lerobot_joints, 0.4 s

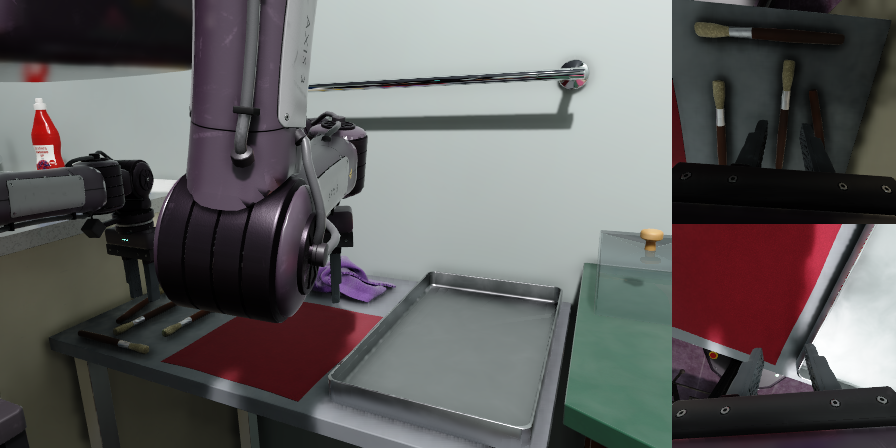R joints -11 -5 -15 107 -43 -101 31, 353 -65 838, 0 0 -100, 44 -90 0, 46. L joints -10 -3 16 99 -2 -88 -15, 386 311 774, 0 0 -100, 3 100 0, 36. Torso joints 811. Base. Camera -218 -392 1104, 86 44 -25, 44 -90 -4
{"right_j1.pos": -10.7, "right_j2.pos": -4.7, "right_j3.pos": -15.2, "right_j4.pos": 107.0, "right_j5.pos": -43.4, "right_j6.pos": -100.6, "right_j7.pos": 31.0, "right_grip.pos": 41, "left_j1.pos": -10.1, "left_j2.pos": -2.9, "left_j3.pos": 15.6, "left_j4.pos": 99.0, "left_j5.pos": -2.4, "left_j6.pos": -88.3, "left_j7.pos": -15.3, "left_grip.pos": 32, "t1.pos": 810.9, "forward.pos": 0.0, "left.pos": 0.0, "turn_left.pos": 0.0}

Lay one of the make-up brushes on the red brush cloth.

{"right_j1.pos": -10.7, "right_j2.pos": -4.7, "right_j3.pos": -15.2, "right_j4.pos": 107.0, "right_j5.pos": -43.4, "right_j6.pos": -100.6, "right_j7.pos": 31.0, "right_grip.pos": 41, "left_j1.pos": -9.7, "left_j2.pos": -2.6, "left_j3.pos": 15.5, "left_j4.pos": 96.9, "left_j5.pos": -2.3, "left_j6.pos": -86.6, "left_j7.pos": -15.2, "left_grip.pos": 32, "t1.pos": 810.9, "forward.pos": -0.2, "left.pos": -0.1, "turn_left.pos": 0.0}
